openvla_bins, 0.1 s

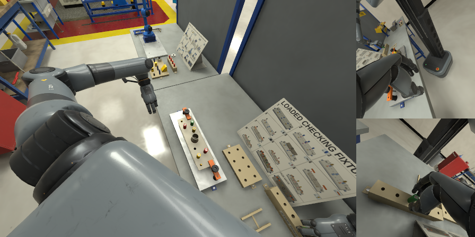R 500 429 487, -1 56 83, -98 14 -10, 27, tips 17 25 124, 25 69 125, 6 69 125, -13 40 67. L -163 -62 740, 0 55 84, -44 -75 49, 42, tips 17 -17 124, 26 -76 125, 6 -76 124, -13 -40 66. Base. Camera 728, 0 -55 -83

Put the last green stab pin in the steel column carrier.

128 128 128 128 128 128 71 128 128 128 128 128 128 128 128 128 128 128 128 128 128 128 128 128 128 113 128 128 128 128 128 128 128 128 128 128 128 128 128 128 128
